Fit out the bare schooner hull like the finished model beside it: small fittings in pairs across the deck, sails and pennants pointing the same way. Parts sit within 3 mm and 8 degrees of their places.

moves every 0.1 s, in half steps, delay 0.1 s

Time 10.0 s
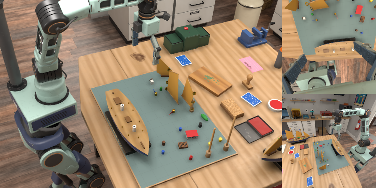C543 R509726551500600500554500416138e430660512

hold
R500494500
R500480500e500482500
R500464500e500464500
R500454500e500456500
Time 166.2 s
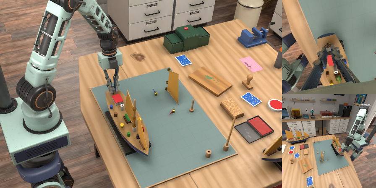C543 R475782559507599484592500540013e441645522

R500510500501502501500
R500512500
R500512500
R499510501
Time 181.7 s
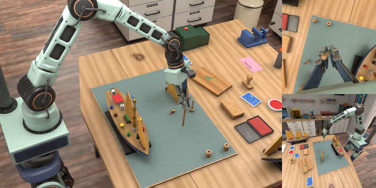C543 R548759513528594479438501422006e453649518

R401480533500528503500
R402480534497528503500
R402482534497528503500
R401482533500528503500
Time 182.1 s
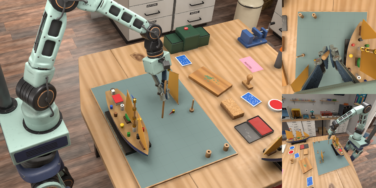C543 R526754521523594474424501436006e438643518

R401480533500526503500
R399480534499526501500
R402480534499528501500
R406482533500526503500
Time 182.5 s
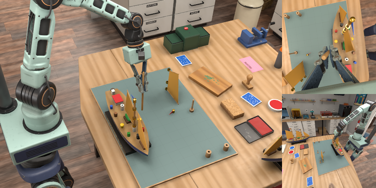C543 R505750528517594470412501452006e426639513

R423486527500522503500
R442494521500518503500
R466506514
R486514506500504500500
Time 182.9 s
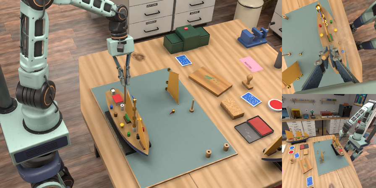C543 R487747534511594468406500467006e421637508

hold
hold
R501500501
hold
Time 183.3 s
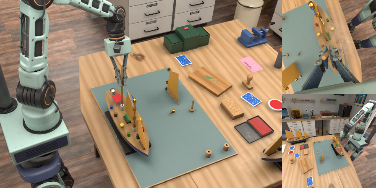C543 R485749535510594468405500469006e421637509

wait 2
R500502500
R500506500
R499510499
R499512499
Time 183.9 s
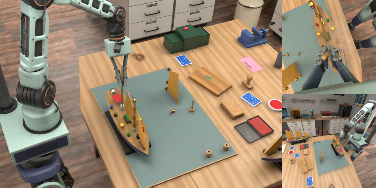C543 R486750535510594468405500469006e421637510

R500512500503500500500
R500512500
R501510499
R500510500
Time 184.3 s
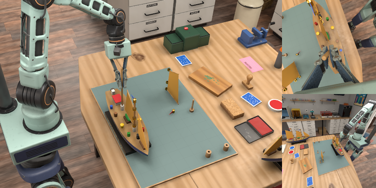C543 R485753535510594469405500469006e421637510

R500512500
R500512500
R500510500
R500510500
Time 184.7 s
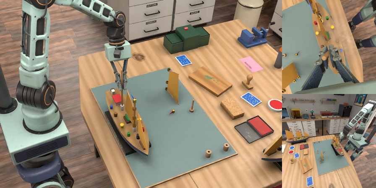C543 R486755534510594469405500469006e422637512

R500512500
R500512500
R500512500
hold
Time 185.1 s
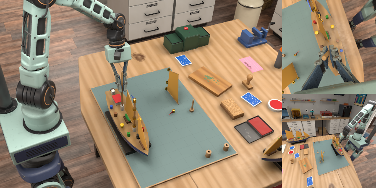C543 R486757534510594469405500469006e423638513

hold
R500502500500500500510
R500502500500500500509
hold
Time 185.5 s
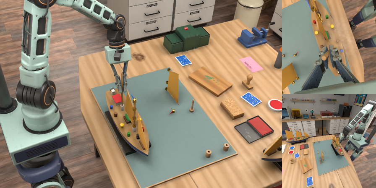C543 R486758534510594469405500469008e423638514

hold
R500498500
R500482500
R500460500
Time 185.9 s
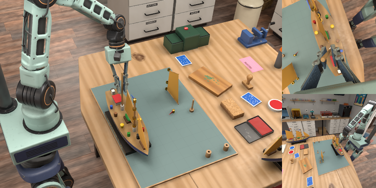C543 R486758534510594469405500469015e423638514

R500434500
R501412501
R500400503
R500398508500500500508
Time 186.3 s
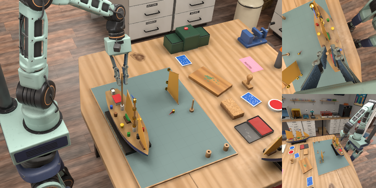C543 R486745535511595469405501469015e420636506

R504416527503502503500
R508440548507504504500
R511484571511506506500
R515520584517508506500
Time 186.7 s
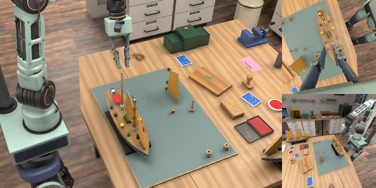C543 R486726540509596472405500470024e418635502

R527544585520508506500
R542552580523508506500
R556556571523508506500
R566556561524510504500
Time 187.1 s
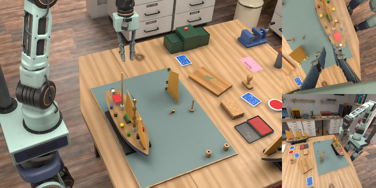C543 R492734558503599485403500476023e424639515

R572554553524510504500
R577554547524508504500
R579556546525508503500
R579556546525508503500
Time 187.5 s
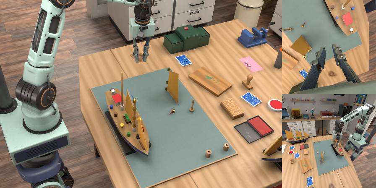C543 R507745570498600502402498482023e437646527

R579554546524508502500
R580554547524510502500
R579554546525510500500
R577554545525508500500
